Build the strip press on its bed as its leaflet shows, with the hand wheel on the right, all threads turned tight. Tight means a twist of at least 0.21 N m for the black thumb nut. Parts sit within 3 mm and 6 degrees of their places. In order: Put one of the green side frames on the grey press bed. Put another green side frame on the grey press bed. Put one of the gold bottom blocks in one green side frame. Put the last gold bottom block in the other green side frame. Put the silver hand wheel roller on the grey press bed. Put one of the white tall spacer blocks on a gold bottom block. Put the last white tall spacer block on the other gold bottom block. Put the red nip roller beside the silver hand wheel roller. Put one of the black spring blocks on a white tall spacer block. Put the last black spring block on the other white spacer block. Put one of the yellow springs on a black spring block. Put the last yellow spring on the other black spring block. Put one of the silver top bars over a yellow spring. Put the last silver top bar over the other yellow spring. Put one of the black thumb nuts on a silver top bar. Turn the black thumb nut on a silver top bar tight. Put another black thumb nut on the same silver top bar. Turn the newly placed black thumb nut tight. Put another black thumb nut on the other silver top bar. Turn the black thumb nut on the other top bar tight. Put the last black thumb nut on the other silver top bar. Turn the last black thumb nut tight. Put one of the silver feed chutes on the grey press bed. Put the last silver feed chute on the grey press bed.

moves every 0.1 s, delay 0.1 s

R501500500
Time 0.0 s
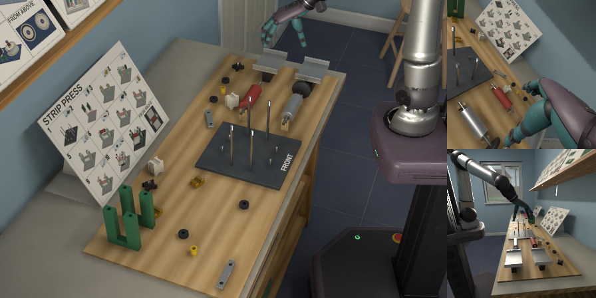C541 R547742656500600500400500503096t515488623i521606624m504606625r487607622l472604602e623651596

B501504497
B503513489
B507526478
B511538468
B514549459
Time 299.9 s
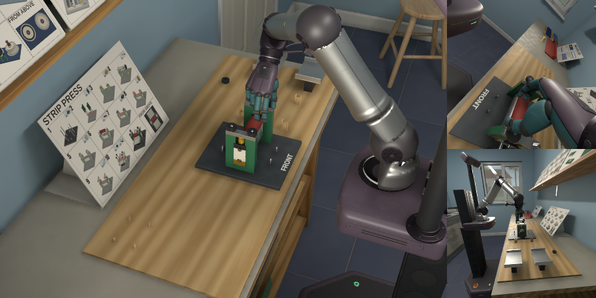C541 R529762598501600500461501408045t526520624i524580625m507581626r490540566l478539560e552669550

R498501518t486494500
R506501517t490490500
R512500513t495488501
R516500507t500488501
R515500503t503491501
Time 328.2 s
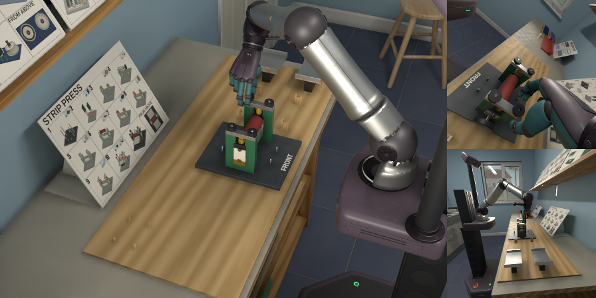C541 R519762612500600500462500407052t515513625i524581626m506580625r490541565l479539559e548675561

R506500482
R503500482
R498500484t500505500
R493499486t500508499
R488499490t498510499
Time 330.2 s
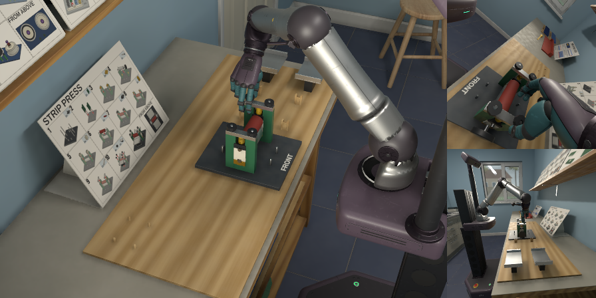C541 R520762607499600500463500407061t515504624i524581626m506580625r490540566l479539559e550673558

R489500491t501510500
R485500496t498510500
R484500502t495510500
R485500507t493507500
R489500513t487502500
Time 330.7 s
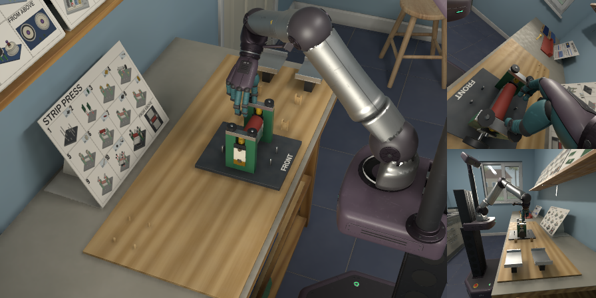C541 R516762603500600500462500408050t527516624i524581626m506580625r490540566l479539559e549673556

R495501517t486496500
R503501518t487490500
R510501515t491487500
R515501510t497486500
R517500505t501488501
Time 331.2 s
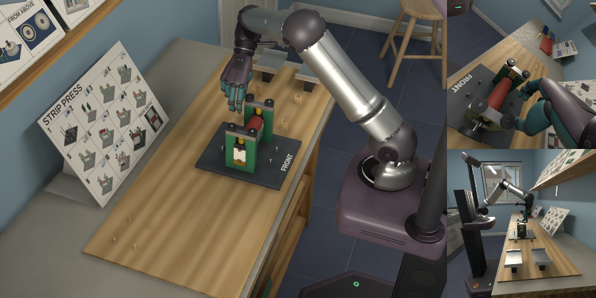C541 R514762608500600500463500407045t509521623i524581626m506580625r490540566l479539559e547675560

R514500502t504490501
Rt507494501
Rt508499501
Rt505503501
Rt503505500
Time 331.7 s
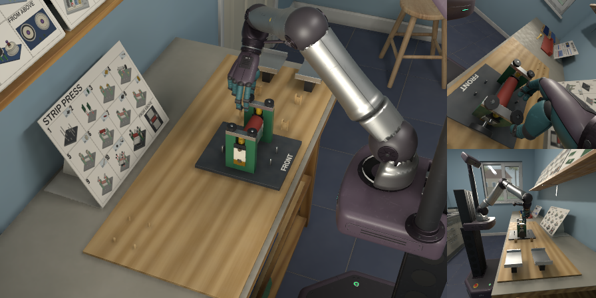C541 R518762610500600500463500407058t512507624i524581626m506580625r490540566l479539559e548675560

Rt501506500
R505499496t501506500
R508499491t501506500
R508499487t502507500
R505499484t503508500
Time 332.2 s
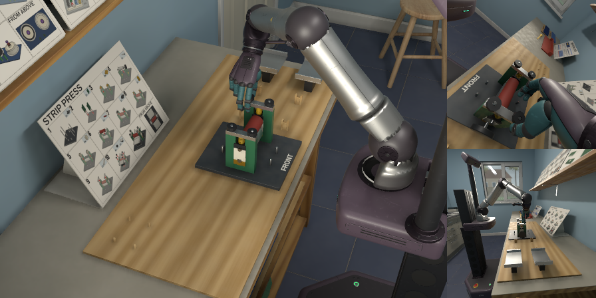C541 R520762609500600500463500407057t513508624i524581626m506580625r490540566l479539559e549674560

R498500484t503510500
R493500486t501511500
R487499490t499511499
R484499496t496509499
R483499502t493505499
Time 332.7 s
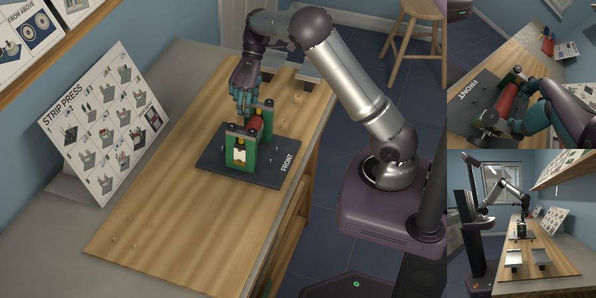C541 R517762603500600500462500407046t522520624i524581626m506580625r490540566l479539559e549672556

R485500508t491500500
R491501513t491495500
R497501516t493492501
R504500516t495489501
R510500514t498488501
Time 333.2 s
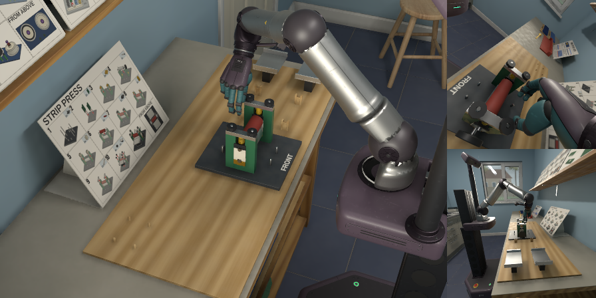C541 R513762607500600500463500407043t512523623i524581626m506580625r490540566l479539559e547675558

R515500510t501488501
R518499505t504490500
R518499498t506493500
R515499492t508497500
R510500487t508501501
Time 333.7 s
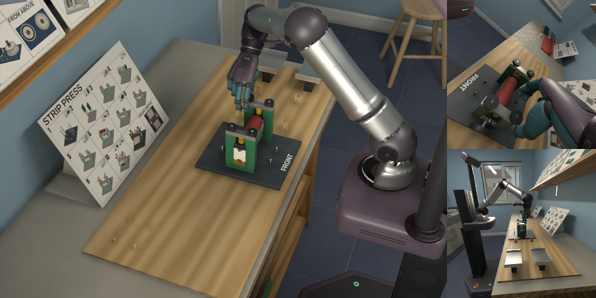C541 R519762609500600500463500407059t513507624i524581626m506580625r490540566l479539559e549674560

R504500486t505503501
R498499486t503506500
R493499488t501507500
R488499491t499508500
R485499496t497509500
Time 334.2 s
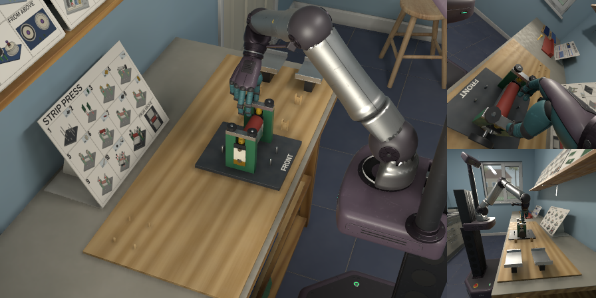C541 R519762604500600500462500407059t521506624i524581626m506580625r490540566l479539559e550672557

R484499502t494510500
R484500507t492509500
R488501512t486505500
R494501516t484498500
R503501518t485492500
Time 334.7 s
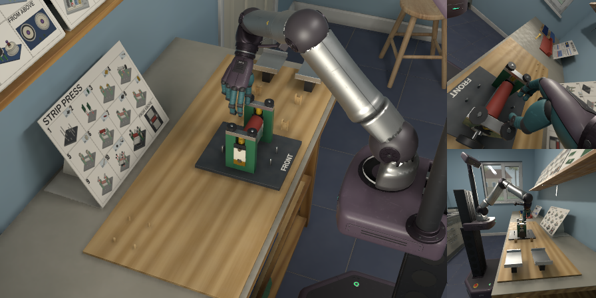C541 R513762605500600500462500407040t520525623i524581626m506580625r490540566l479539559e548674557

R510501516t490488500
R515500511t496487500
R516500505t501488501
R512499501t504493501
Rt506496501
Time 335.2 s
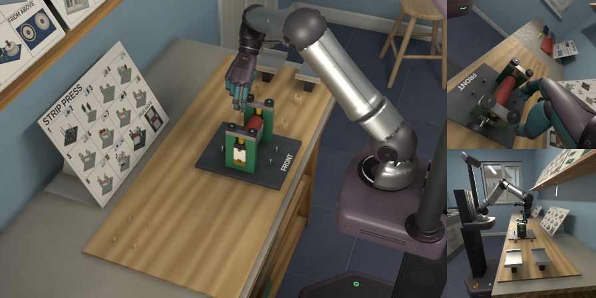C541 R517762610500600500463500407055t506511624i524581626m506580625r490540566l479539559e548675561

Rt506500500
Rt506501500
Rt505503500
R502500499t505504501
R505500496t505505501
R508500493t505506500
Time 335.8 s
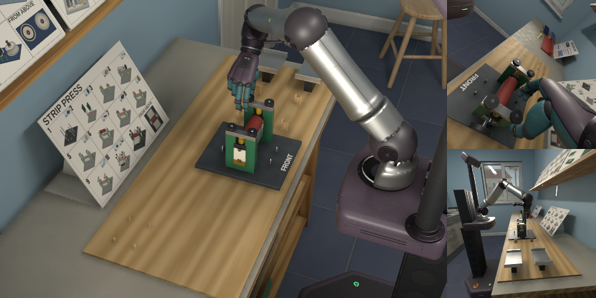C541 R518762610500600500463500407057t513508624i524581626m506580625r490540566l479539559e548675561

R508499489t503507500
R505499487t501507500
R501499486t501508500
R496499486t500508500
R491499489t498508499
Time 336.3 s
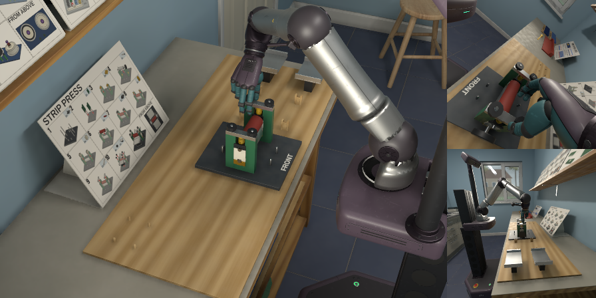C541 R520763606500600500462500407056t518510625i524581626m506580625r490540566l479539559e550673558

R487499492t497510499
R485499496t496514499
R483499499t493517499
R484499503t491520499
R485499506t489521499
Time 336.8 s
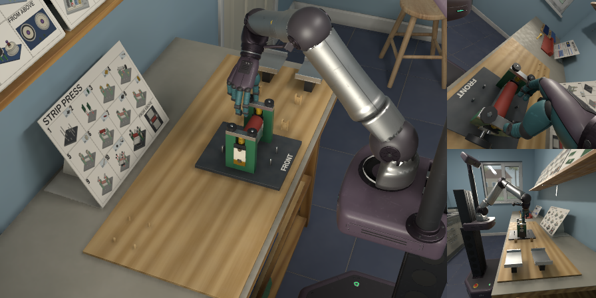C541 R517763605501600500461500408062t528503624i524581626m506580625r490540566l479539559e548674557

R488499509t484523499
R490499511t481523499
R489499513t478521498
R488499515t475519498
R500497517t472516498
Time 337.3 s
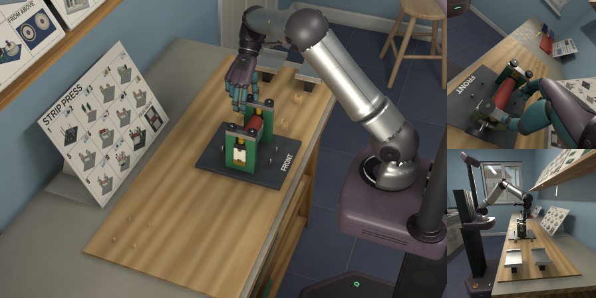C541 R516763609501600500460500408051t535514623i524581626m506580625r490540566l479539559e547676561

R513495515501493501500t473509499i500494500m500494500
R521496509500475500500t496502500i500498500m500499500
R517496505501455500500t506506500i499490499m500491499r500500498l500500499
R507499502500439500500t507520496i499486498m500487497r500500497l501500497
R501499501500436500500t503501501i500495500m500496501r500500501l500500501
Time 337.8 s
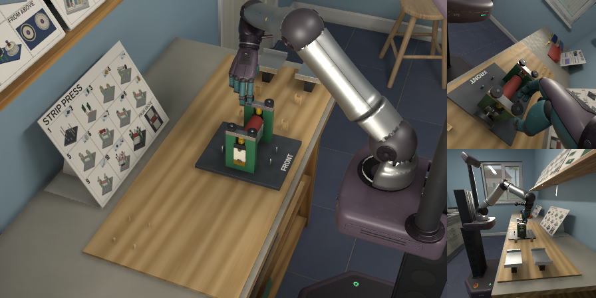C541 R520761614499600500484500401040t512522624i524576625m506576625r490540565l479539559e546678565

R500499500499453499500t501498501m500501501r500500502l500500501
R500499498t499493502i501503501m500502502
hold
Rt500504500i500495500m500495500
Rm500494500
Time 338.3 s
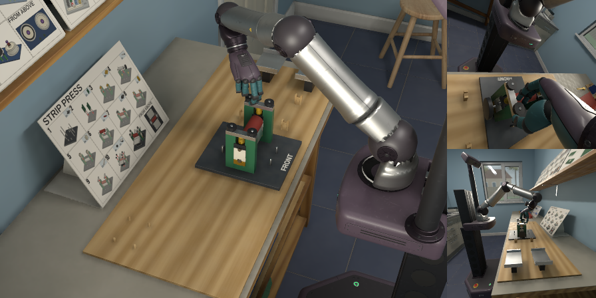C541 R520761614500600500542500409031t515524625i524570625m506571626r490540566l478539559e543682564

Ri500495500m500494500
Rt500504499i500499499m500499499
Rt501510497i499497499m500498498r500500498l501500498
Rt501516495i499495498m500495497r500500497
Rt501514496l501500497
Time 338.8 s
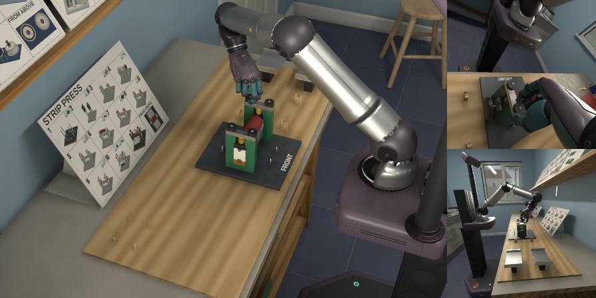C541 R520761615500600500542500409021t515529624i523565625m506565625r490540565l479539558e542682564

Rt501518494i499493498m500493497r500500497
Rt501520493i499492498m500492497r500500497l501500497
Rt501521493i499491498m500491497r500500497
Rt501522493r500500497l500500498
Rt501521493r500500497l500500498
R501499499500503501500t502524492i498491497m499490497l500501498
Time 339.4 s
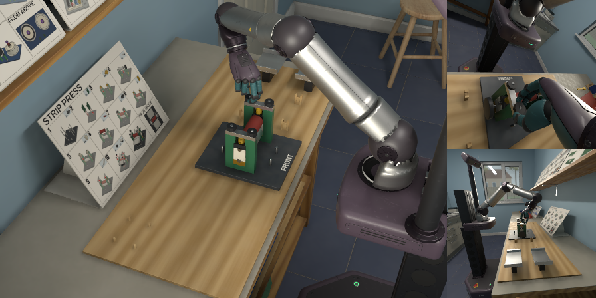C541 R520761615500600500542500409019t516530624i524563625m507565624r490540560l479539554e542682564

R501499499500522501500t502529489i498488496m499488495r500501498
R501499499500543501500t502530488m499487495l500501499
R501499499500560500500t503531487i498486495m499486494l500501499
R500499499500566500500r499501499
R500499499500567500500t503528489i498487496m500487495l500501499
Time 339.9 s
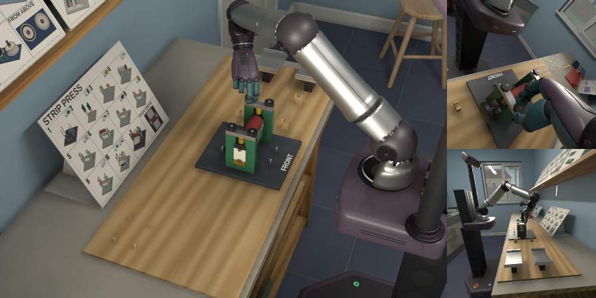C541 R520762615500600500504500400018t515531624i523563625m506564625r491541557l479540552e545680565

R500499499500567501500t502525491i499489496m500488495r499501499
R499499499501567501500t502528489i498487496m500487495r500501499
R499499499501567500500t503531487i498486495m500486494r500502499
R499499500501567500500
R500499500500566500500
